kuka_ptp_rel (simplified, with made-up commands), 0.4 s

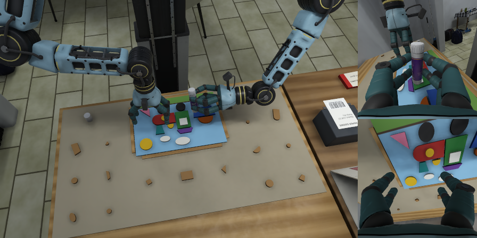R joints 30 38 -86 117 23 -82 4, 286 -87 93, 17 0 -99, 20 98 3, 89, tips 18 -52 131, 19 53 131, -19 53 131, -19 -53 131. L joints 28 47 -90 79 -15 55 107, 260 63 114, -16 -98 -15, -93 20 -31, 16, tips 18 16 130, 19 -16 130, -19 -16 130, -19 16 130. Torso joints 871. Base. Camera 723 -53 805, -50 7 -86, 17 99 -2

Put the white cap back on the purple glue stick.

R: PTP_REL {A1 -6.11, A2 8.52, A3 6.64, A4 6.87, A5 1.51, A6 -0.56, A7 16.89}
R: GRIP(57.0)
R: SET_thumb({thumb_x 0.0, thumb_y 13.8, thumb_z -0.1})
R: SET_index({index_x 0.0, index_y -13.0, index_z 0.0})
R: SET_middle({middle_x 0.0, middle_y -13.8, middle_z 0.0})
R: SET_ring({ring_x 0.0, ring_y 13.8, ring_z -0.1})
L: PTP_REL {A1 -3.91, A2 -0.71, A3 8.62, A4 3.43, A5 -5.33, A6 -1.93, A7 -29.84}
L: GRIP(0.7)
